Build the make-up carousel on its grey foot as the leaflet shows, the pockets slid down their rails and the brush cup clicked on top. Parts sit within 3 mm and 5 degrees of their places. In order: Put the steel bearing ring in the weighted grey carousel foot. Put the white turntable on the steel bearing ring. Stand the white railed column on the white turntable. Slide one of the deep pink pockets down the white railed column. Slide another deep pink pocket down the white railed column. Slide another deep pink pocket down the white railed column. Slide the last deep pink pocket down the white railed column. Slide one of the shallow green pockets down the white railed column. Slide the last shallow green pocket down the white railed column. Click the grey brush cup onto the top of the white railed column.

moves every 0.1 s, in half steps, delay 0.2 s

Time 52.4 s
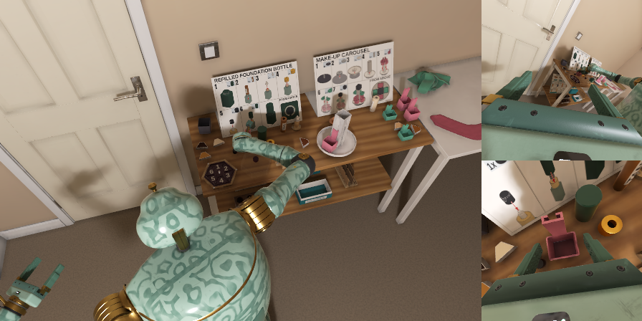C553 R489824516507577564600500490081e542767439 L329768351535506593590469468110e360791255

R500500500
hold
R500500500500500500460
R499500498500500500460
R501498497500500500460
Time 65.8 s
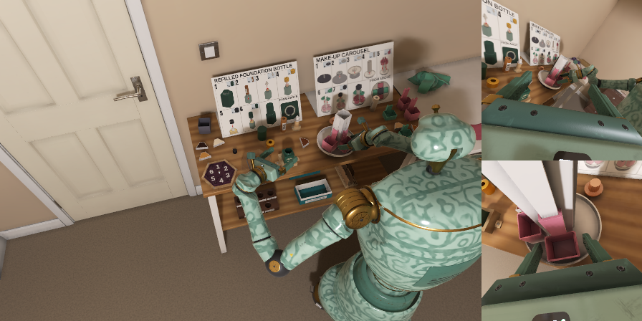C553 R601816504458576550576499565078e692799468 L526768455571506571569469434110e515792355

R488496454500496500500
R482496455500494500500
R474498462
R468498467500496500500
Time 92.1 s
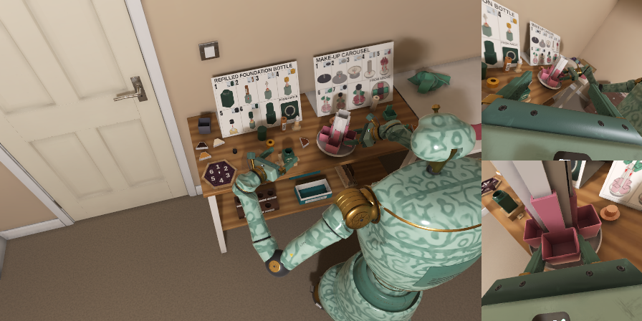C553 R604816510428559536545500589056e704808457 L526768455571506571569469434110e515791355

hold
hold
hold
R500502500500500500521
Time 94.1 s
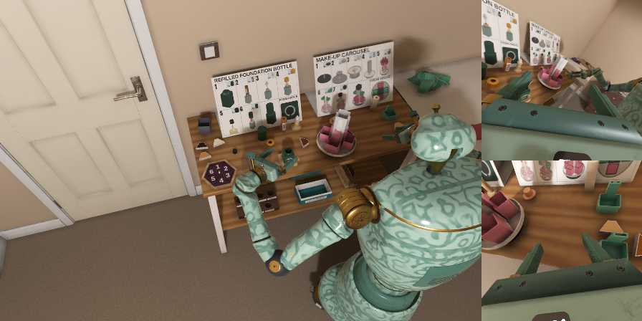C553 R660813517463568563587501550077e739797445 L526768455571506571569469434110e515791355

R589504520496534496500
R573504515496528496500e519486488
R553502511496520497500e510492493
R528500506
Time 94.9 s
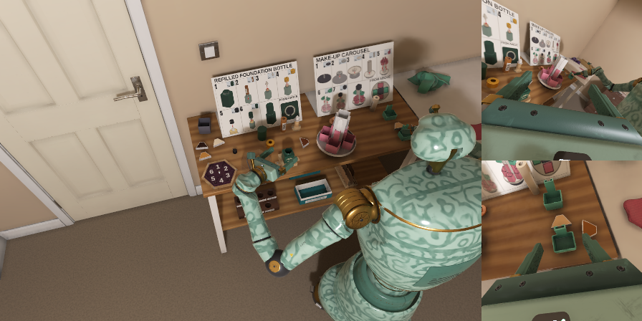C553 R681815522483572567597500524077e746792441 L526768455571506571569469434110e515792355

R496536515
R495556521
R492562524
R496552522
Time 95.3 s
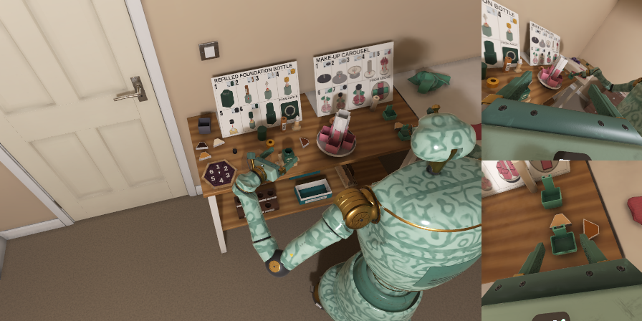C553 R680824526483572567597500524069e743795441 L526768455571506571569469434110e515791355

R496536518502500499500
R497518508
hold
hold
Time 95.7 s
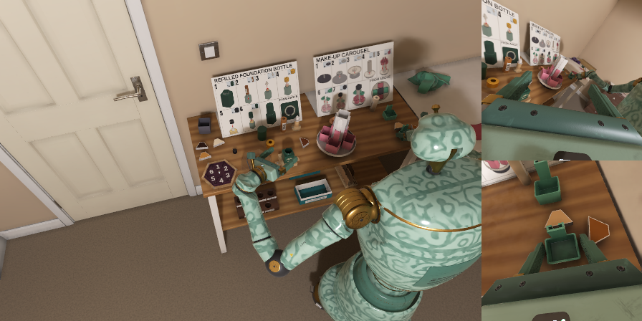C553 R679830529484572568597500524069e740798441 L526768455571506571569469434110e515791355

R502500499500500500460
R502500499500500500460
R500500500500500500460
R499498498500500500490
R500496500500500500490e496504497
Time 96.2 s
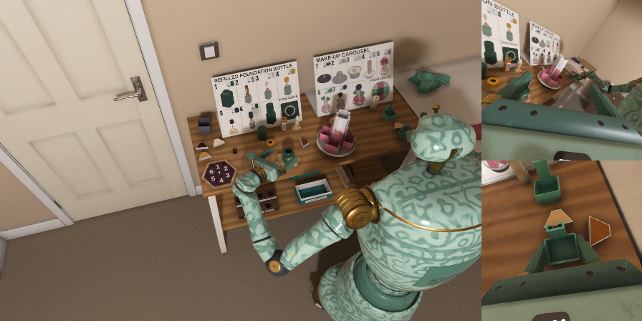C553 R679830529484572568597500524056e740798441 L526768455571506571569469434110e515791355

R500476500500500500490e499498503
R495454498500498500500e504490512
R472436489500490500500e501486524
R446428482500482500500e491488531
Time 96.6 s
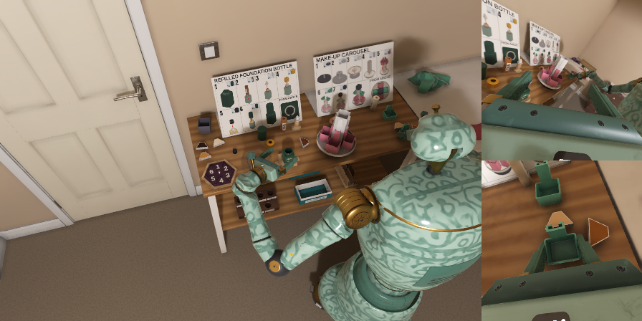C553 R679826529483572568597500524056e740798442 L526768455571506571569469434110e515791355

R426428477500474500500e480492539
R417434473498470501500e471494544
R413436470498470501500e465496547
R411436471500470500500e458494550
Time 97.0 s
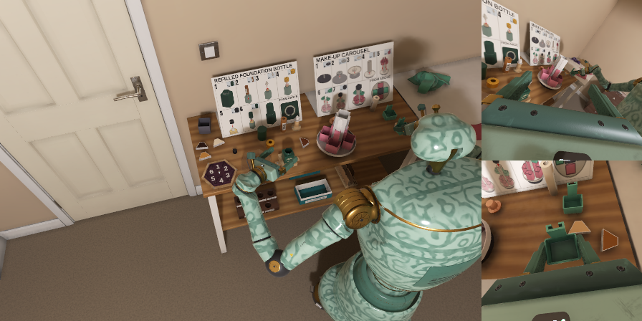C553 R663810524471572563591499542056e736796450 L526768455571506571569469434110e515791355

R411436471500470500500e453490553
R413436470499470503500e451488554
R412436468499470503500e447484554
R413438470500470500500e442478554
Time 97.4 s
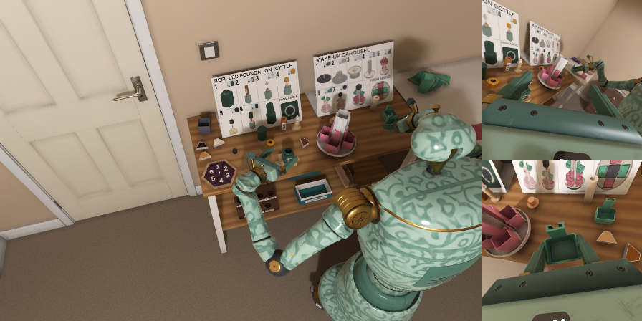C553 R647798518460572557581499559056e727794461 L526768455571506571569469434110e515791355

R413436470500470500500e438472554
R414436467498470501500e437470552
R414436467498470501500e433466549
R417436468501470502500e430462544
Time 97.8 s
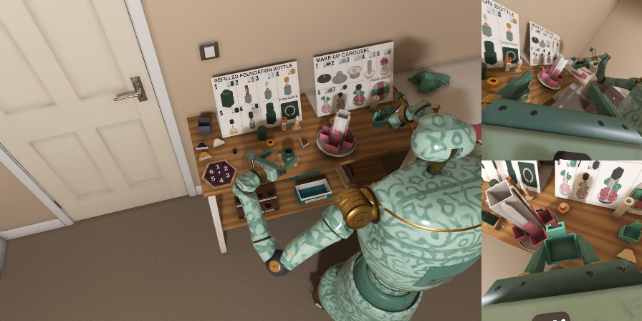C553 R628785511448572546566499575056e714788473 L526768455571506571569469434110e515791355

R417438468501470502500e430460540
R423446472501472502500e433462532
R438474484498482501500e446482514
R458502497498492501500e462506499
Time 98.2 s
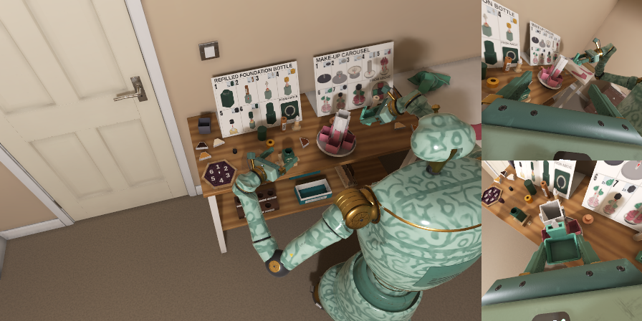C553 R611773505440572534549499587056e699780481 L526768455571506571569469434110e515792355

R479510502501498502500e482512496
hold
hold
hold
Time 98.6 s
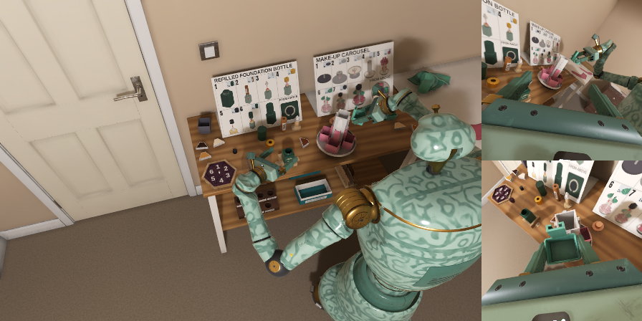C553 R605773505438572532546500589056e694781481 L526768455571506571569469434110e515791355

R499502512
R497506521
R497508524
R497506521502498499500
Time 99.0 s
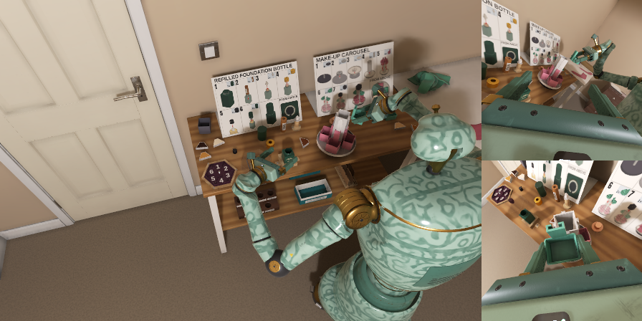C553 R605774507439572532546500589056e694781481 L526768455571506571569469434110e515791355

R498506514
R500508504
R500510500
R501510497
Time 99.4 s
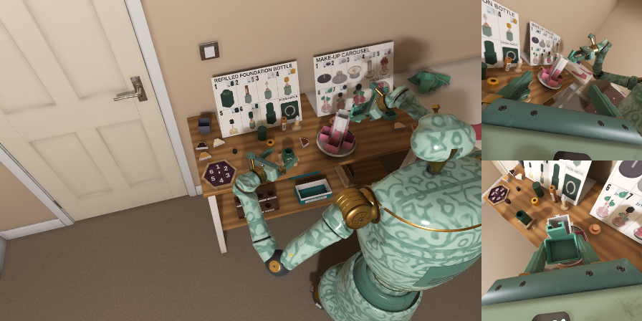C553 R604776511439572532545499589056e693782481 L526768455571506571569469434110e515791355

R501510497
R502510499
R500506500
R500502500
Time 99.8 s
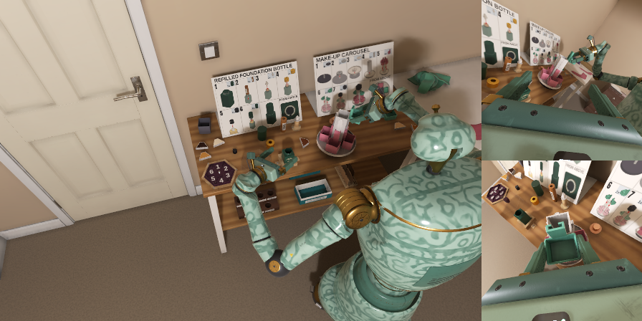C553 R604778510439572532545499589056e694783480 L526768455571506571569469434110e515791355

hold
hold
R502518499
R502538499e502534481
R499556498
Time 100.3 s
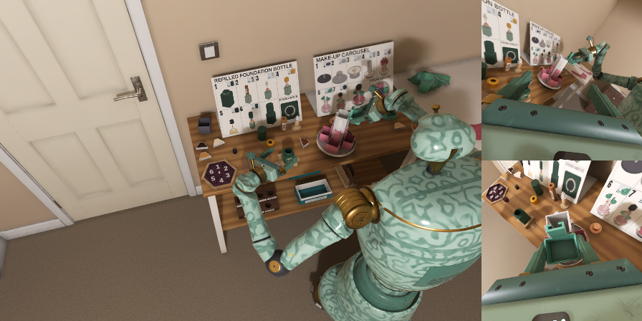C553 R604779511439572532545499589056e694785479 L526768455571506571569469434110e515791355

R499562498
R501552497
R502534499
R500522500
